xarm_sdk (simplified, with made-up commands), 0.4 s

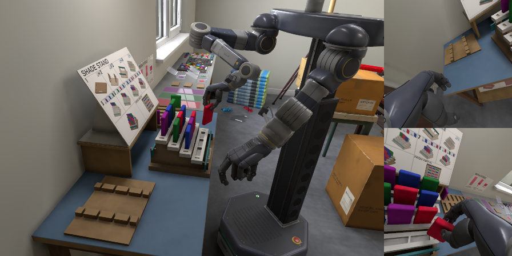R 378 -121 202, 23 -4 -97, 48 -86 15, 12, tips 16 33 124, 23 59 125, 6 59 125, -10 43 56, -22 41 51. L 503 329 182, 0 0 -100, -98 21 0, 58, tips 15 -10 124, 24 -84 126, 7 -83 126, -10 -40 66, -21 -39 60. Base. Camera 860 795 644, -35 -81 -47, -92 38 5
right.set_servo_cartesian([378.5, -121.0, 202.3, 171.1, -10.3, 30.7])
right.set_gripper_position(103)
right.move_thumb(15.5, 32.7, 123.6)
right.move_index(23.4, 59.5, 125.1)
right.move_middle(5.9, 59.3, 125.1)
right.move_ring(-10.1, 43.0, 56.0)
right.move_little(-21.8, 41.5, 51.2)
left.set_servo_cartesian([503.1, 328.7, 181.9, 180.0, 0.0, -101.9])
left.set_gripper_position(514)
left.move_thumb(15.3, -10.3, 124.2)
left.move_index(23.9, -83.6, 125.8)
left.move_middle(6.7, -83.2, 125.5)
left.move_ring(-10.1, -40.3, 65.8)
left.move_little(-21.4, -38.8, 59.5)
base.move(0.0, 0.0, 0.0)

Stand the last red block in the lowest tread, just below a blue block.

right.set_servo_cartesian([424.8, -33.8, 185.1, 170.1, -9.9, 48.3])
right.set_gripper_position(0)
right.move_thumb(17.4, 51.2, 116.8)
right.move_index(22.5, 50.8, 122.1)
right.move_middle(5.5, 50.3, 120.9)
right.move_ring(-10.0, 42.6, 55.9)
right.move_little(-21.2, 40.6, 51.8)
left.set_servo_cartesian([502.9, 329.4, 181.5, 180.0, 0.0, -101.9])
left.set_gripper_position(516)
left.move_thumb(15.2, -10.6, 124.2)
left.move_index(23.9, -83.8, 125.8)
left.move_middle(6.6, -82.8, 125.5)
left.move_ring(-10.2, -40.4, 66.0)
left.move_little(-20.8, -38.5, 59.7)
base.move(0.0, 0.3, 0.0)
